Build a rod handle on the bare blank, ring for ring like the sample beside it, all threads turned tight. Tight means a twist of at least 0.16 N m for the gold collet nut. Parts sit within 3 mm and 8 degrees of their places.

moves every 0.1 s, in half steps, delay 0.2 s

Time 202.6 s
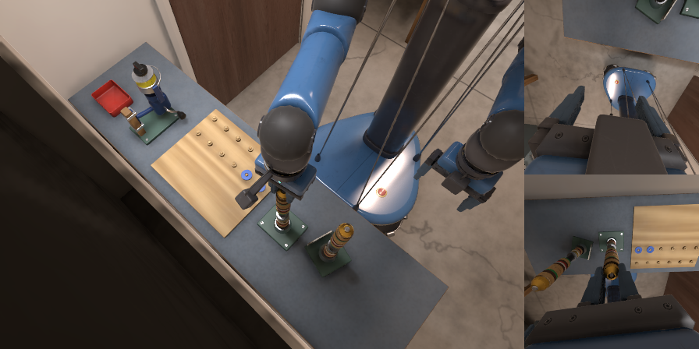C567 R500657308500600500422500563026e526611383 L583671313500600500428500569094e632633374

R501500501500602500500
R501500501500604500500
R501500501501604501500
R501500501501602501500
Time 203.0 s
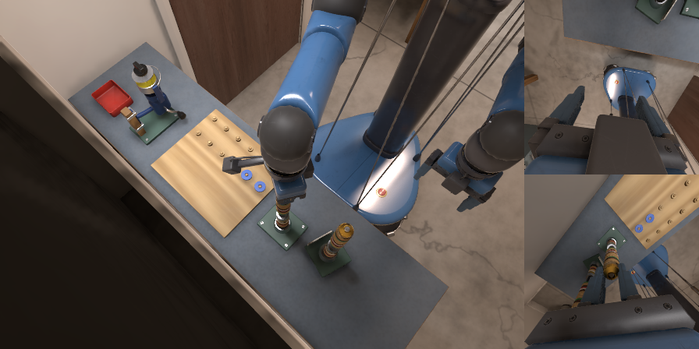C567 R500657308500600500488500599026e526611383 L583671313500600500428500569094e632633374

R501500501500602500500
R500500503500604500500
R500500503500604500500
R500500503500604500500
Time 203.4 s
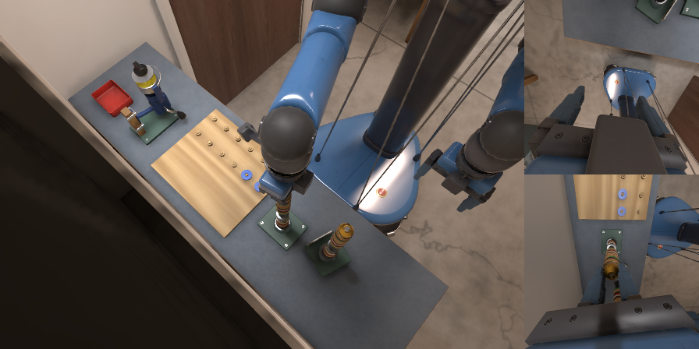C567 R500657308500600500561500579026e526611382 L583671313500600500428500569094e632633374

R502500504500602500500
R502500504500602500500
R502500504500604500500
R503500503501604501500
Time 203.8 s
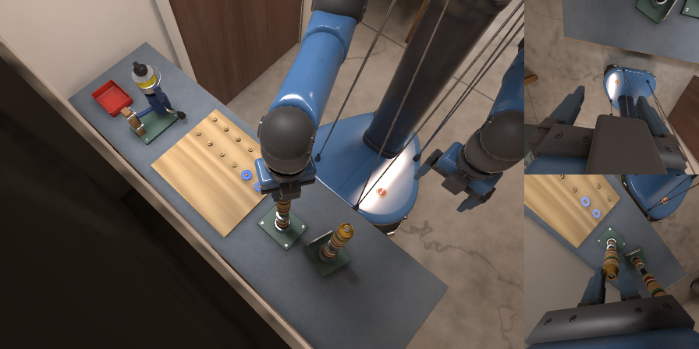C567 R500658308500600500599500512026e526611383 L583671313500600500428500569094e632633374

R503500503501602499500
R503500503501602499500
R503500503500604500500
R503500503500604500500
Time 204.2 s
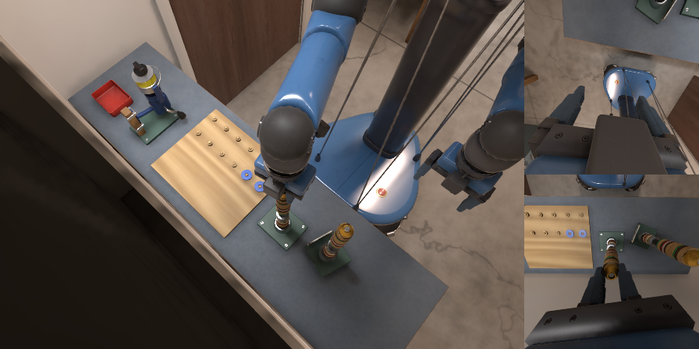C567 R500658308500600500579500438026e526611383 L583671313500600500428500569094e632633374

R503500503501602499500
R503500503501602499500
R503500503500604500500
R504500501500604500500
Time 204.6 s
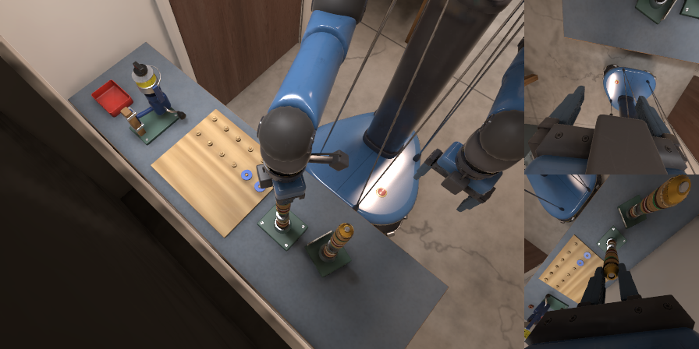C567 R500658308500600500512500401026e526611383 L583671313500600500428500569094e632633374

R504500501500602500500
R504500501500602500500
R504500501500602500500
R504500501500602500500
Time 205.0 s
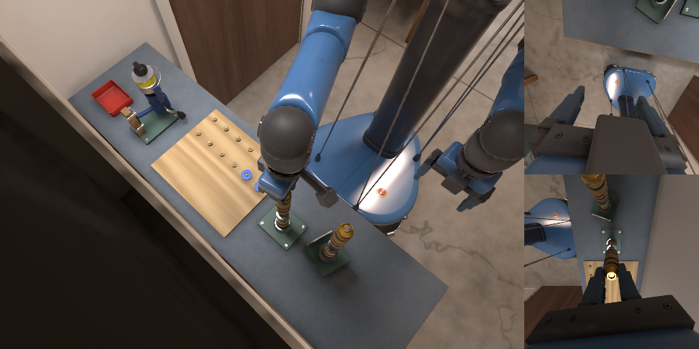C567 R500658308500600500438500421026e526611383 L583671313500600500428500569094e632633374

R503500500500604500500
R503500500500604500500
R503500500500580500500
R503500500500538500500
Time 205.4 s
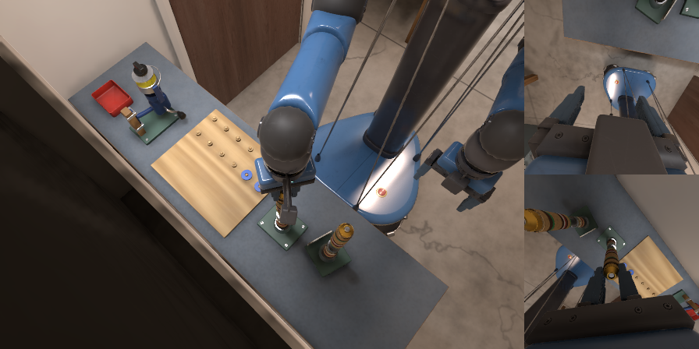C567 R500658308500600500401500488026e526611383 L583671313500600500428500569094e632633374

hold
hold
R503500500500498500510
R503500500500498500508
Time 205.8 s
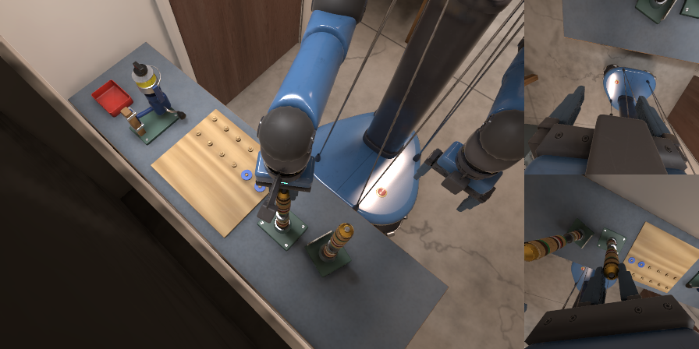C567 R500658308500600500401500515026e526611383 L583671313500600500428500569094e632633374

hold
hold
R500498500500492500500
R499498501500456500500
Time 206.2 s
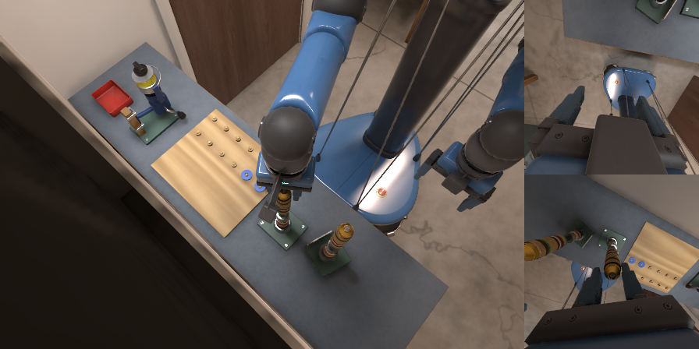C567 R500658308500600500401500515036e526611383 L583671313500600500428500569094e632633374

R499500501500418500500
R500500500500400500500
R500500500500398500500
R500498500500398500500
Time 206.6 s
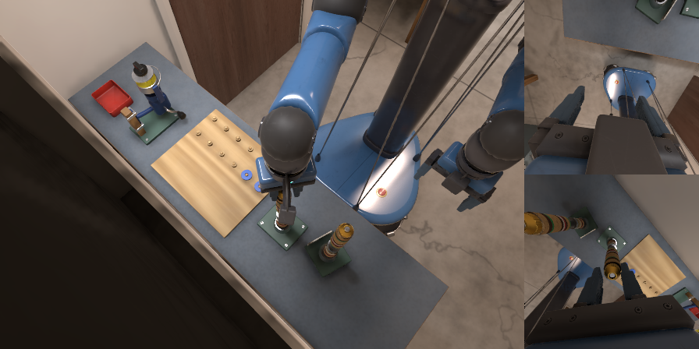C567 R500658308500600501404500473034e526611383 L583671313500600500428500569094e632633374

R500498500500396500500
R500500500500396500500
R500500500500398500500
R500500500501398499500
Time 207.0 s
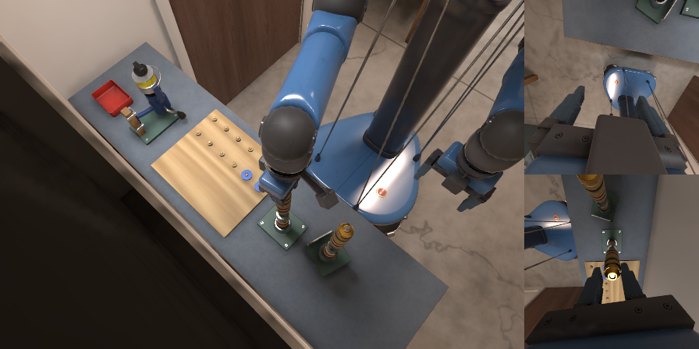C567 R500658308500600500452500413034e526611383 L583671313500600500428500569094e632633374

R500498500501396499500
R500498500500396500500
R501500501499398499500
R501500501500398500500
